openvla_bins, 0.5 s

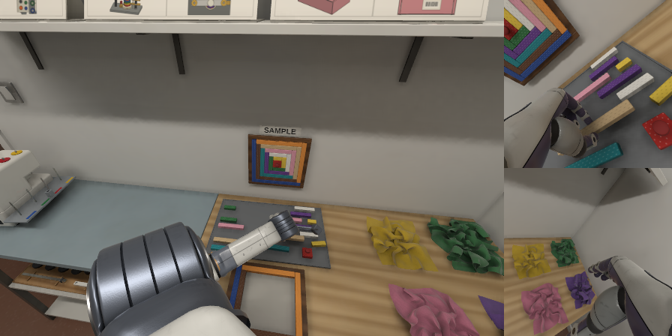R 448 45 308, 0 81 58, 86 -30 42, 96, tips 15 -12 123, 21 106 124, 4 106 125, -13 107 122, -28 104 102. L 119 258 832, 0 78 62, -12 62 -78, 4, tips 15 -33 124, 16 -61 125, 7 -44 71, -10 -40 62, -21 -39 56. Base. Camera 739, 0 -81 -58

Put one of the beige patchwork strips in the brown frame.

128 128 128 128 128 128 255 128 128 128 128 128 128 128 128 128 128 128 128 128 128 128 125 139 93 130 182 167 0 128 128 128 128 128 128 128 128 125 128 128 126 127 128 126 128 128 128
